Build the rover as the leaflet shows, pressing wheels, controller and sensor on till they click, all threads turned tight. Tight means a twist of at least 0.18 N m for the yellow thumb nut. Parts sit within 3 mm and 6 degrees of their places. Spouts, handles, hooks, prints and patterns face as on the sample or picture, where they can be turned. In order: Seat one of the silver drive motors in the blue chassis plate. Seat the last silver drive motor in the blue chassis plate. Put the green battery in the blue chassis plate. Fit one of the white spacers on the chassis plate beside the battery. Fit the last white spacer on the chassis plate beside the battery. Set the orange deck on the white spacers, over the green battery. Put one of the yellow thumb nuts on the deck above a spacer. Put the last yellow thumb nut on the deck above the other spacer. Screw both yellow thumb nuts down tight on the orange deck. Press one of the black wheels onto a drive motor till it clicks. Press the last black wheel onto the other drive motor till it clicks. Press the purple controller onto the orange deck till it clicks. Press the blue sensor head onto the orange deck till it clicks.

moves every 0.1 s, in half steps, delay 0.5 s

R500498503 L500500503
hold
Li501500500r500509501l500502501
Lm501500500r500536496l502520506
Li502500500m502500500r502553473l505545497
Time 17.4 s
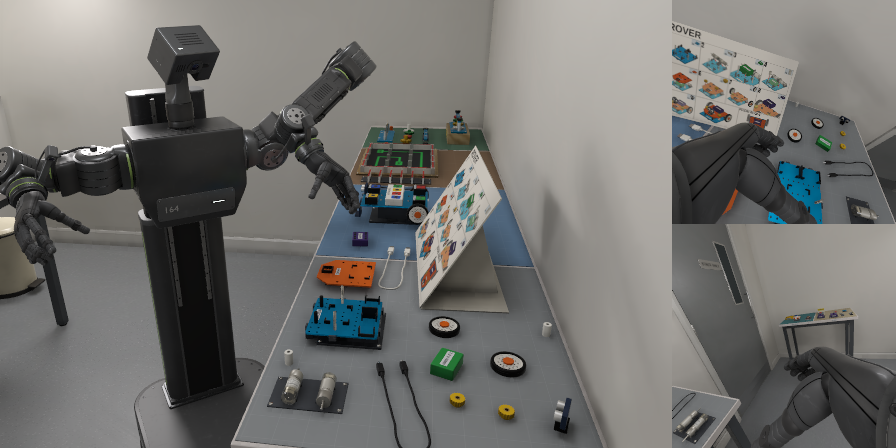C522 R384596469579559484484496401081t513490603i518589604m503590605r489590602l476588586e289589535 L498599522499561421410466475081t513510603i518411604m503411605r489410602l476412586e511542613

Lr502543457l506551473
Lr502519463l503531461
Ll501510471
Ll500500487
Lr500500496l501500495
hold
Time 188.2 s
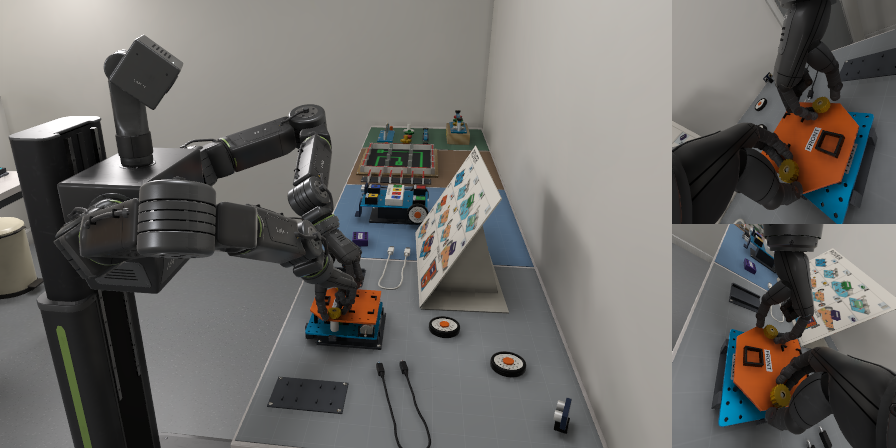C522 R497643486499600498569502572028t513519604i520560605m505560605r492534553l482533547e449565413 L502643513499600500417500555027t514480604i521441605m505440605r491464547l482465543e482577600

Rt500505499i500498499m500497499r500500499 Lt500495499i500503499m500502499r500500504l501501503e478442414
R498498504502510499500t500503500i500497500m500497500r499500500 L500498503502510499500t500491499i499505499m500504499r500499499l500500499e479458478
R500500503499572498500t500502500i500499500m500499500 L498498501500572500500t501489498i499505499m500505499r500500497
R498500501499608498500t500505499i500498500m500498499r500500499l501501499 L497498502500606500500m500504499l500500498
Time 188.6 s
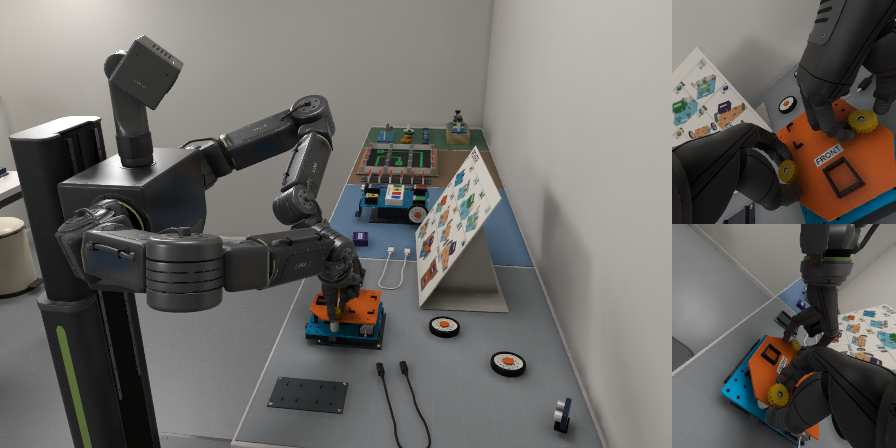C522 R498643486499600497516503599028t513519604i520560605m505560605r492534555l482533548e450580408 L501644512499600499400499496028t513480604i520440605m505440605r492466550l482465546e485569584

R497498502499614498500t501510497i500496499m500496498r500500497l501500498 L498498504500614500500t500490498i500505499m500505499r500500498l501500498e497524612
R497498502502610499500l501500498e477424502 L498500504500612500500r500500498e498548621
R495498504503606500500t502509498i499494499m500495499r500500498l501500498e490462503 L500500503500610500500i500506499r500500498l501500498e495554616
R495496504503606500500r500500498l501500498e503506500 L497498502500608500500i499506499r500500498l500500498e490560607
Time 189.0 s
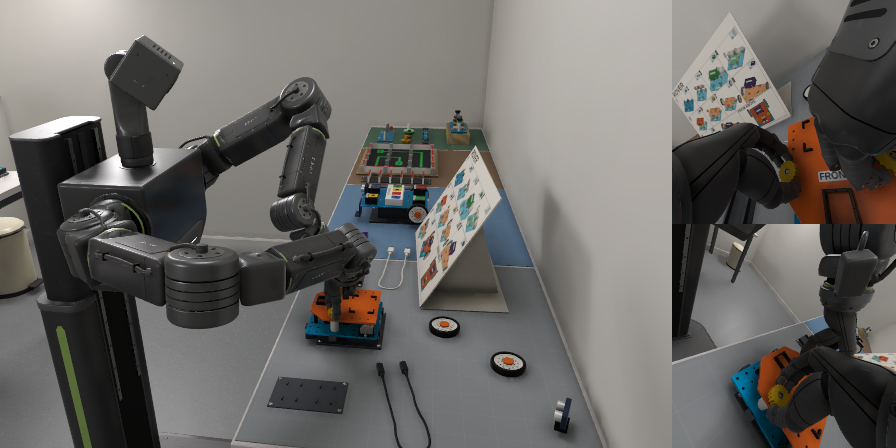C522 R498643486499600499490501600023t513522604i520557605m505557605r492534555l482532550e454587411 L502643512501600500404500472021t513477604i520444605m505443604r492466554l482467549e482557567

R498496504502604499500t503509498i499495499r500500498l500500498 L498498501498604501500m500505498r500500498e488548581
R500496503500600497500r500500498l500500498 L497500502497600500500
R500496503499596496500r500500498l500500498 L498500501497594500500m500506498r500499498l500499498
R500496503500594497500e543494550 L500498500496592498500e500526520
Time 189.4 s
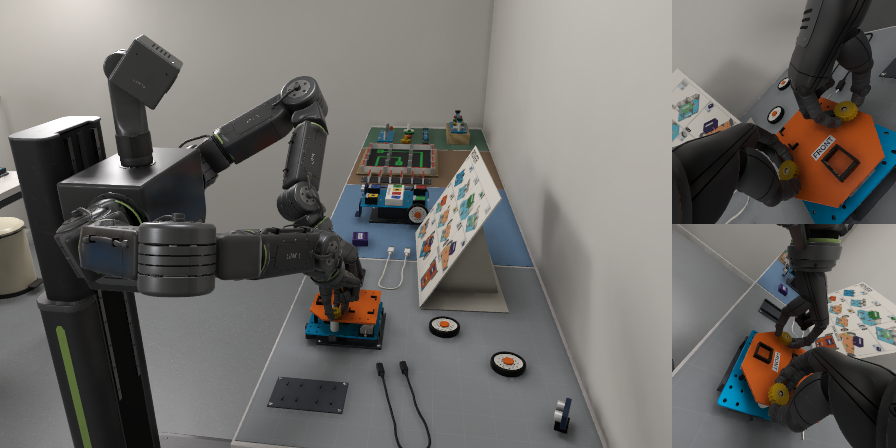C522 R498644486499600498554502584020t512524603i520557605m505556604r492534553l482533548e449575408 L502643512500600500407500536019t514476604i520444605m505443605r492466551l483467547e481559583

R500496503500596497500t504510498r500501498l500501498e549472568 L502498499497592500500e513582530
R498496504499598498500e548444591 L501498502497596500500e523622530
R498496504497606500500e546418621 L500498503498608501500t500489497i500504499m500504499r499499499l500499499
R500496503497620500500r500501499e537402650 L498498501497622502500t500490497m500503499r499499500
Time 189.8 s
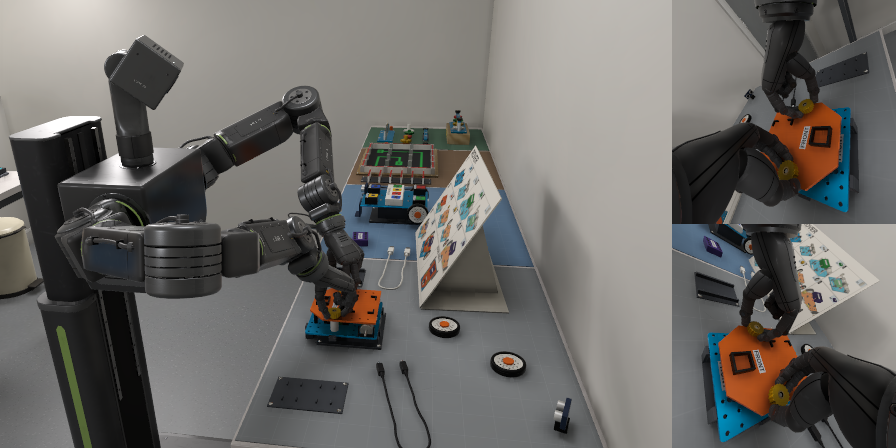C522 R498644486498600500592502539020t511524604i520556605m505555605r492533550l482533545e450576409 L501643512499600501445498583019t513475604i520444605m505443605r492466549l482467545e479566598

R498496501497602500500t502505499i500498499m500498499e522414636 L496498501496604501500t500496499i500502500m500502500
R501496502497564500500t500499500i500501500m500499500r500500501e508440594 L497498500496564501500t500501500i499501500m500501500r501501501l500501501
R500496500497498500500t500499500m500501500r500499501e489456536 L497498500497498500500t500502500i499500500m500500499r501501500
R497496500498436501500t501498500i500502500m500501500e476480468 L497500500502432499500t500502500i500499499m500499499
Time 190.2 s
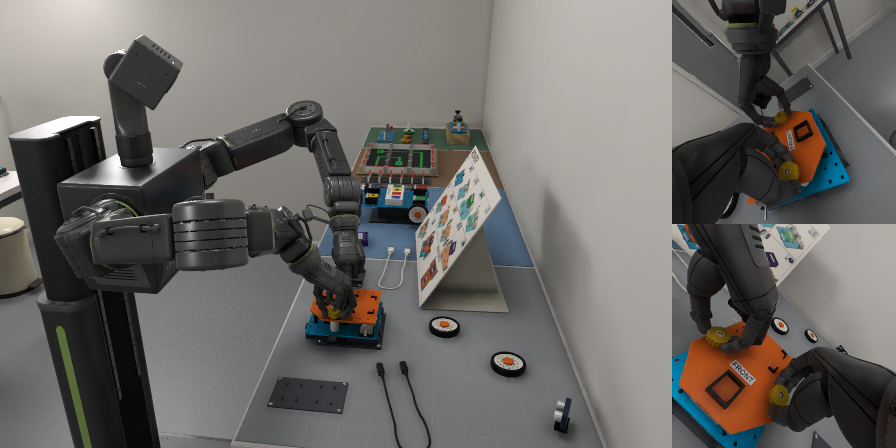C522 R497644487499600501599501484020t511523604i520556605m505556605r492534548l482534543e457572419 L502643512500600502496498600019t513477604i520445605m505444604r492465547l482466543e480576602

R496498501500396500500t501499500i500503500m500502500 L498500501502394499500t500502500i500498500m500498500
R494498499500386500500t501498500i500502500m500502500e463520398 L497498500499386498500t500502500i500498500m500498500
R496500498500388500500e462544389 L497498500497390500500t500502500i499498500e480428510
R498500497500390500500t500499500e462560389 L494498499498392501500e488464504
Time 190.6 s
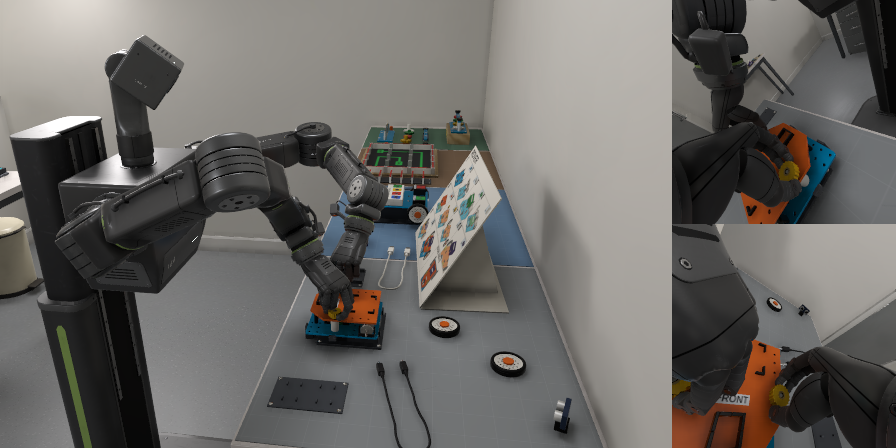C522 R498643487500600501578501438022t510522604i520557605m505557605r492535548l482534543e462558440 L502643512499600500547500588021t514477604i520444606m505443605r492465548l482465543e484588598

R499500498500390500500t500499500m500501500r500500502l500500501e462564399 L494498499498392501500m500501500
R500500497500394500500t501499500r500500503l500499502e464548425 L498496497497392500500e514516485
R499498498502398499500r500500502 L500496497498396497500
R502498499502404499500r500500503l501499502 L502496499498402497500i500501500
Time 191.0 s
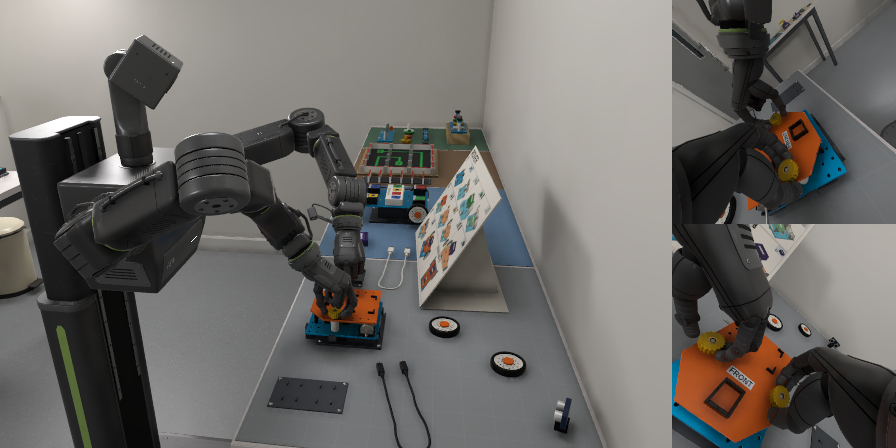C522 R497643487499600500599501489026t511520604i520559605m505559605r492534549l482534543e457556431 L502644513500600501492499600026t513480604i520441605m505441605r492466547l482466543e481580603

R503496500503406498500i500501500l500500501e496536475 L500496500498404497500e526496438
R504496502502404499500l500500501e505588464 L499498498499402498500e525466414
R500498500503400500500r500500502l500500501 L498498497502398499500e519434388
R498500497503386500500l500500501 L498500497503388500500e506408361
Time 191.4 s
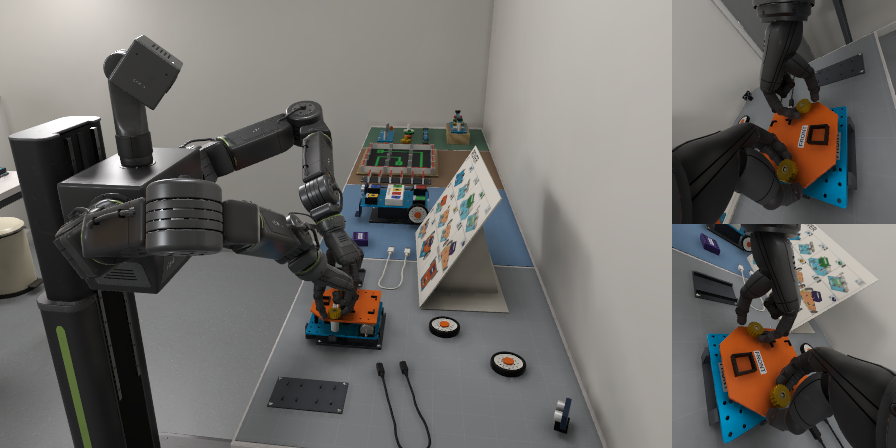C522 R497644487498600499586502551028t512519604i520559605m505560605r492534551l482533545e451565415 L501644513498600501435498576028t513481604i519440605m505440605r492466547l482466543e480576602

R496498498504378502500t501501500m501499500r500500502l500500504 L498498501503378500500t499499500i501501500r499501506l501501505e488398344
R495498504504402499500t501505500i500496500m501496500 L500496503503404498500r499500508l501501507e478416371
R496496505504448499500m500496500 L500496503t500494499i500503500m500502500r499500506l500501505e478442421
R498498504502516499500t500503500i500496500 L500498503502516499500t501490498i499505499m500504499r500499500l500500499e478460484
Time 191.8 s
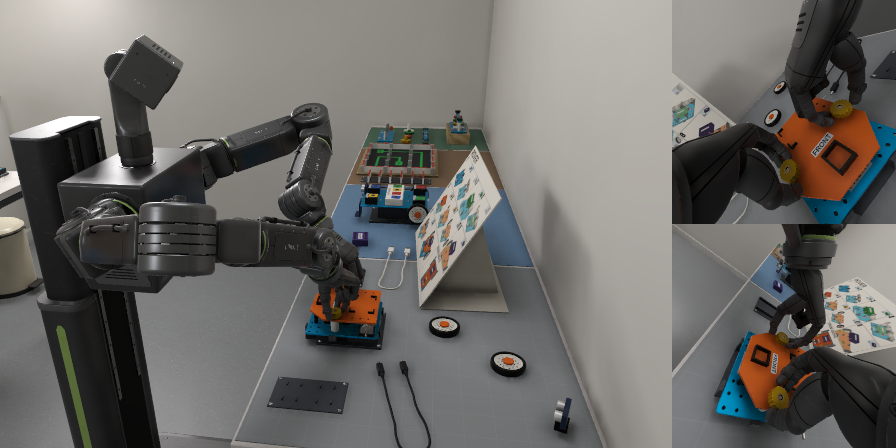C522 R498643487499600498552502585029t512519604i520560605m505560605r492534553l482533546e449571410 L501643513499600499406500535027t513481604i519441605m505441605r492466547l482466543e484576593

R497500502497576500500t500502499i500501500 L500498503500576500500t500501500i500501500m500500501r500500501l500500501
R498500501497608500500t500507498i500499499m500497498r500500498l501500498 L498498504500608500500t500501500m500499500
R498498501499612498500t501510497i499497499m500496498e468416491 L497498502500612500500t499495499i500502500m500501500r500500501l500500501e498524611
R497498502502606499500i499496499m500494498r500500497 L497500502500608500500t500490498i499505499m500504499r500500498l500500498e502548619
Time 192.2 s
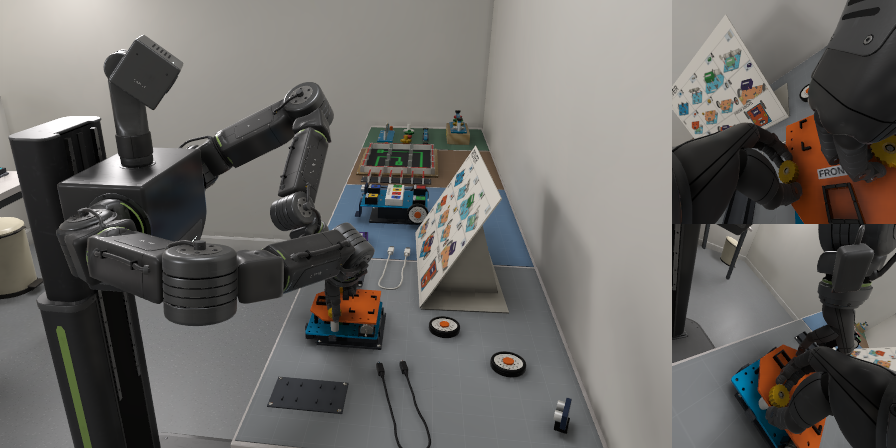C522 R498643486500600499485501599024t513521604i520558605m506558605r492534555l482533550e454585411 L502644512500600499406500467026t513480604i520442605m505442605r492466554l482467549e483560570

R495496504503602500500t502509498i499496499l501500498e490446510 L498500501500604500500t501489498i499506499m500505499l501500498e499562618
R495496504503602500500r500500498e501498502 L500498503497604500500i499507498m500505498r500500498l501500498e491560604
R498496504503602498500r500500498l500500498 L500500503497602500500t500491498m500505498r500500498l501499498e487544582
R501496502502598496500t503509498r500500498l500500498 L498500501498598501500r500500498
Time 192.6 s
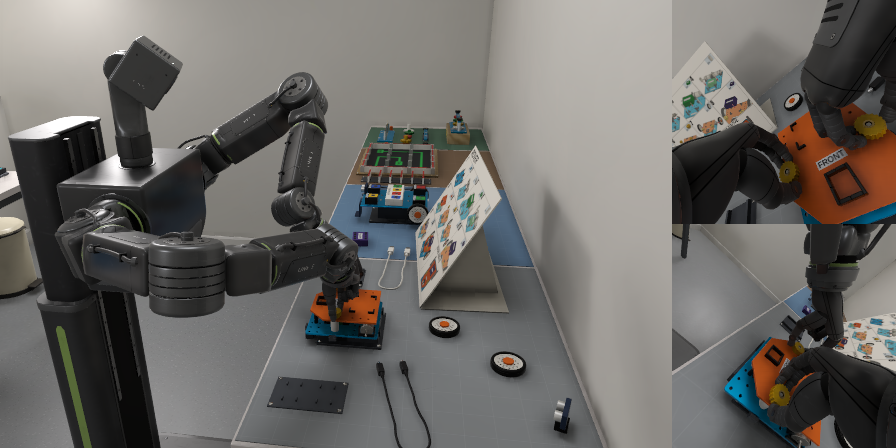C522 R498644486499600498526502597021t512524604i520557605m505557605r492534554l482533549e451582408 L502643512500600500400500506023t513479604i520443605m505442605r492466555l482467550e480555573

R500496503502594496500 L498498501497594500500t498491497r500500498l500500498e489496518
R500496503500592497500t503510498i500496500r500500498l500500498e540498547 L500498500497590500500e500522520
R500496503499594498500e548476567 L502498499496592498500r500500498l500500498e512578533
R500496503497596500500e547450590 L500498500497594500500e522620533
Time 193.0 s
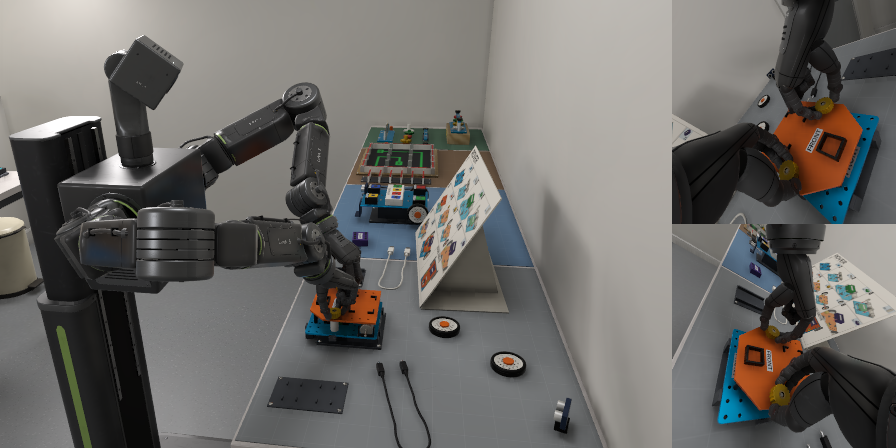C522 R497644486498600499576503565020t511524604i520557604m505556605r492534552l483533547e448571409 L502643512499600500422499563019t514476604i520444605m505444604r492466553l483467548e480564592

R500498503497604500500i499495499m500494498r499501499l500501499e544424615 L500498503497602500500
R498498501497616500500e535406646 L500498503498616501500t498489497i500505499m501503499r500499498l500499499
R500496500497608500500t503506499i500498499m500497499e521414644 L497498500496610501500t498495499i500503500m500502500r500500499l500500499
R500496500497572500500t501501500i500501500m500499500r501499500l500499500 L494498499496574501500t499501500i500502500m500501500r500500501l500500501
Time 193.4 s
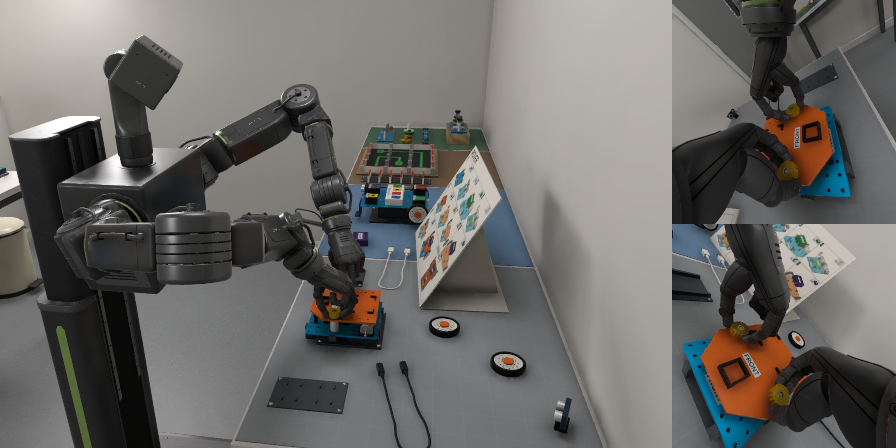C522 R497644486499600501599501515020t512524604i520556605m505556605r492533550l482533545e453574413 L502644512499600501467498594019t514476604i519444605m505444604r492466550l482467546e478565598

R500496500499514498500t501499500m500501500 L496498501497512500500t499502500i500501499m500500499l500501501
R499496498500448500500t501499500i500502500m500502500e483488470 L499498498502444499500t498503500i500499499m500499499r500500501
R496498498500418500500t501499500i500503500m500502500 L497498500500418500500t499503500i499498499m500499499
R494498499500436500500t501499500i500503500m500503500 L497496500497436500500
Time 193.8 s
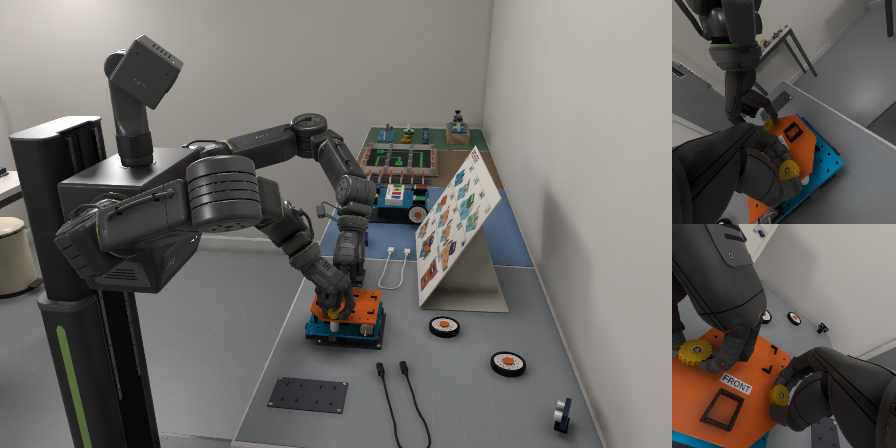C522 R497644487499600501589501455019t510524604i520555605m505556605r491534548l482534544e460563430 L502644512500600502528498596019t516476604i520443605m505444604r492466548l482466544e482583601

Rt500499499 Li499499500
R499500498500490500500t501498500m500501500r499500502l500500502
Ri500501500r499500503l500500503
R497498500l500500505
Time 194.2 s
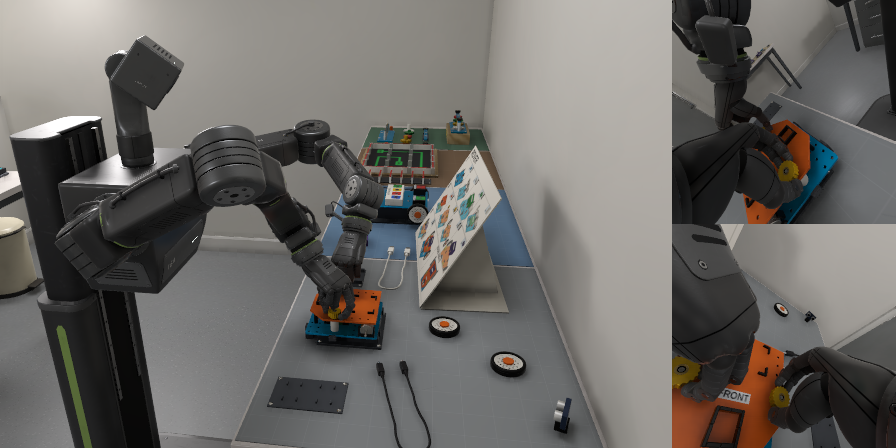C522 R498643487500600501588501452024t511521604i520557605m505558605r493533548l482533544e460556440 L502644512499600501529499596023t515478604i520443605m505442604r492466550l482467545e484587599

Rr500500504l500501503
Rt501500500r500501503l500501502
Rr500501503l501500502
R499500498r500500502 L498500497502500499500
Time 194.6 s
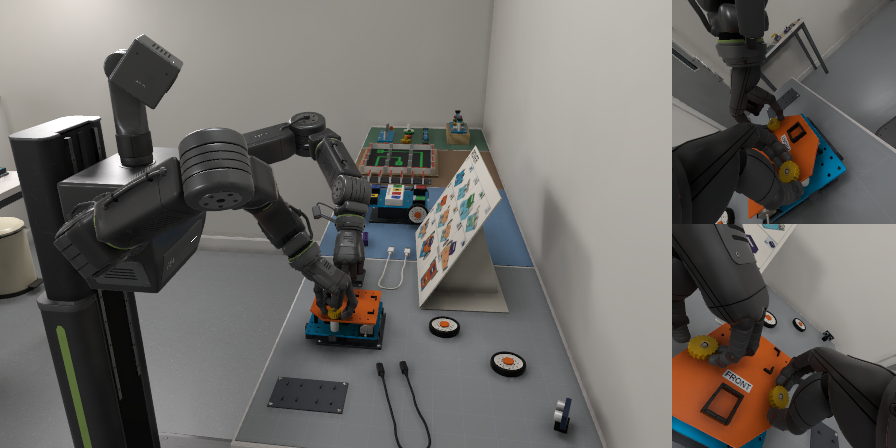C522 R498643487500600501596501472028t511519604i520559605m506560605r492533550l482533545e458555434 L502643512499600499509501600025t515480604i519442605m504442604r492466550l482467545e481583603

hold
Li501500500
Lt499501501i501499501m500499501r500500503l500500502
Lm501498501l500500503
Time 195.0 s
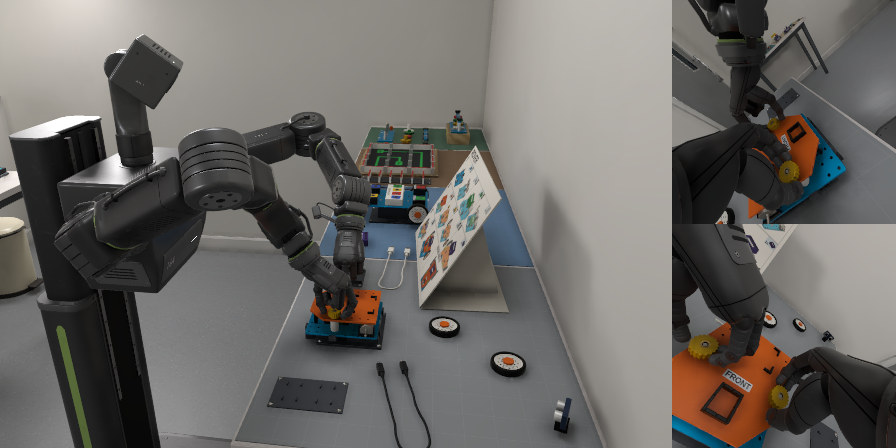C522 R498643487500600501596501472029t512519604i520560605m506560605r492534554l482533549e457555434 L502643512499600499509501600025t515480604i519442605m504442604r492466550l482467545e481583603

Lt498501500r500500503
R499498498500496500500 L497498500500496500500r500500503
R497498500500468500500 L497500500500468500500i500499500r500500502l501500501
R497498500500434500500e478526434 L498500501502434499500r500500502l501500501
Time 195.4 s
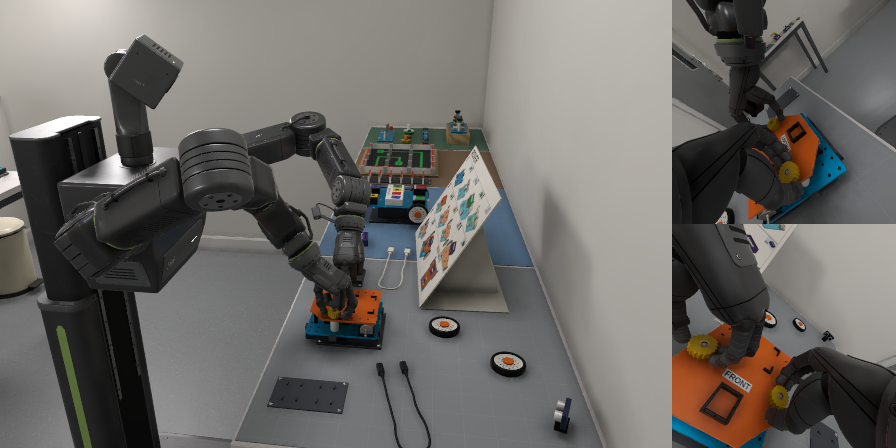C522 R498643487500600501596501472029t512519604i520560605m506560605r492533555l483533550e458555433 L502643512500600500509500600026t515480604i519442605m504442604r492466550l482467545e481582603

R497498500500408500500e470548403 L497500500501408502500l500500501
R498500497500398500500e465562396 L493498498500398500500l500500502e492452489
R498500497502394499500e463558410 L495498496498396501500
R498502497502396499500e467544432 L498498497497396500500
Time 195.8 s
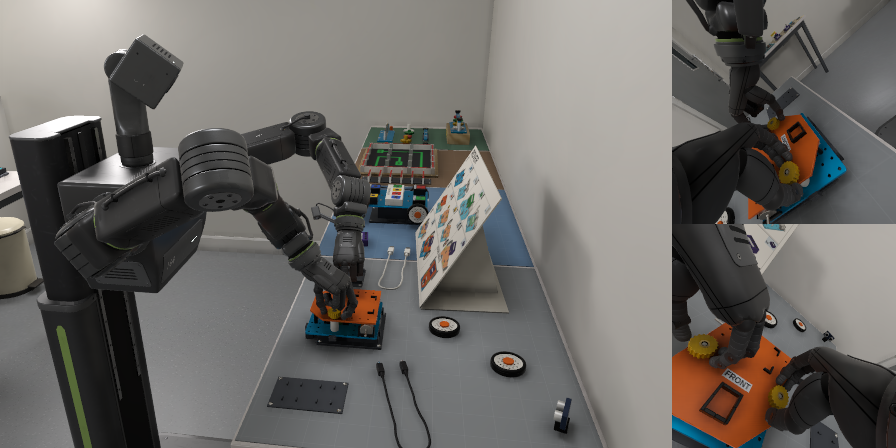C522 R498643487499600501596501474029t512519604i520560605m506560605r492533555l483533550e457555433 L502643512500600500508500600028t513481604i520440606m505440605r492466554l482467548e481582603

R499500498502400499500 L502496499496400498500
R500498500502406499500e487512480 L502496499498404497500
R503496500503428498500 L502498499499424498500
R501498502503454498500e500534483 L499500498500450497500
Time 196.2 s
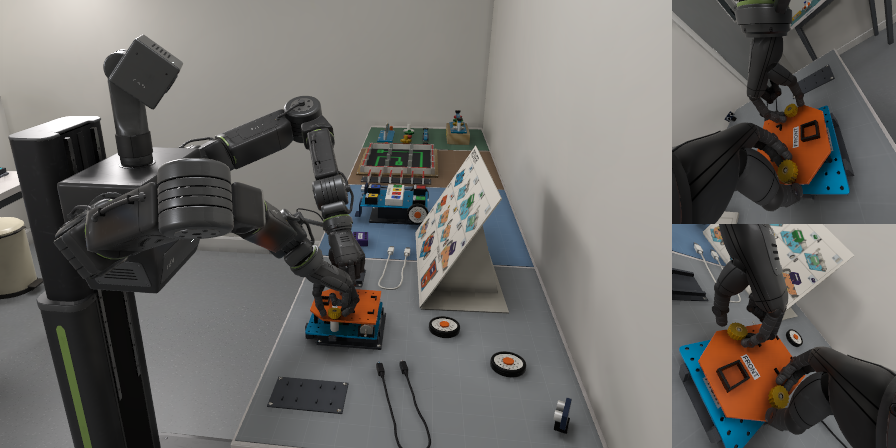C522 R497643487498600499597502525029t512519604i520560605m506560605r492533555l483533550e453561420 L501644512499600501457498590028t513481604i520440605m505440605r492466555l482467550e479573602

R500500500502476499500
R498500501
L497500502500498500500
hold
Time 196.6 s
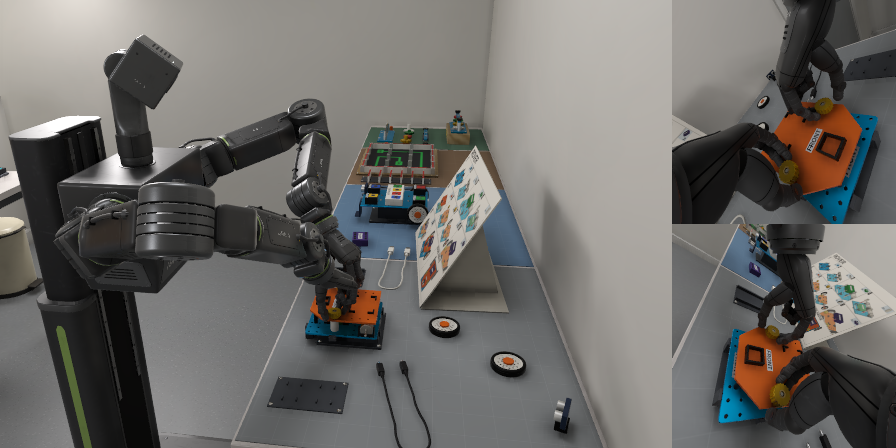C522 R497644486498600498571502570029t512519604i520560605m505560605r492533555l483533550e448565412 L502643512499600500418500557029t513481604i520440606m505440605r492466555l482467550e482574598

L498500501
hold
hold
Rt500501500m500499500 Li500502500
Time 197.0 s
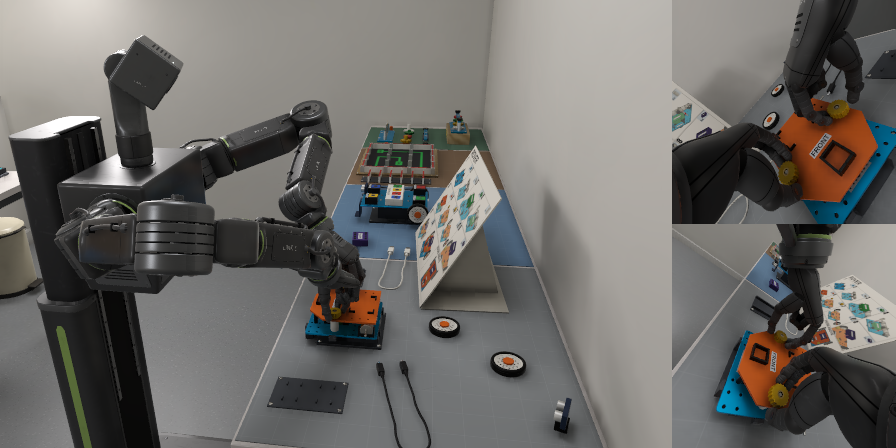C522 R498643486499600500555501584029t512519604i520560605m505560605r492533555l483533550e448570410 L502644512501600499408501538029t513481604i520440606m505440605r492466555l482467550e484574593

Rt500505500i500496500m500495500 Lt500496501i500506500m500504501
hold
Rt500504500i500496500m500495500 Lt500496500i500506500m500505500
Rt500499500i500496500m500499500 Lt500494500i500501500m500506500
Rt501506498i499497499m500496498 Lt500491497i499505498m500505498l500500499
Rt502518495i499493498m499491497r500501498l500500498 Lt502480493i498511496m499509496r500500498l500500498
